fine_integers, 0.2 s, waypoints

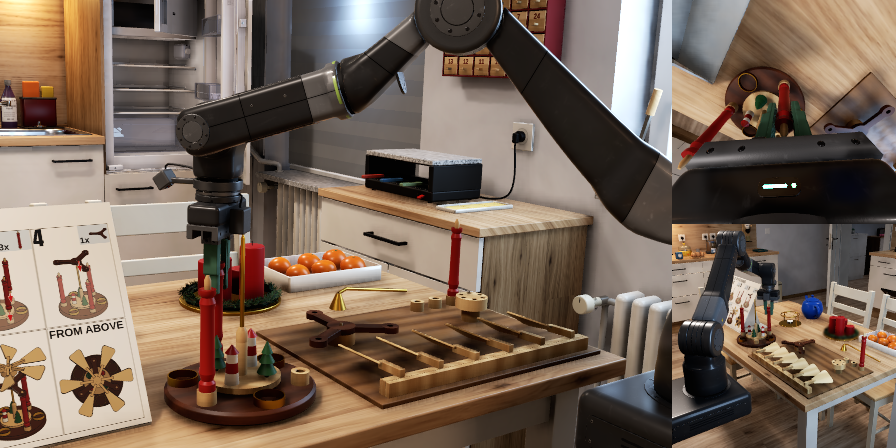R 588 418 145, 0 1 -100, 67 -75 -1, 21. Base. Camera -440 918 449, 81 -56 -18, -56 -83 3
58750,41809,14506,-29264,-11165,-89,2053,0,0,0

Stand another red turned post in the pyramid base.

58751,41763,14443,-29263,-11158,-36,3553,11,26,4
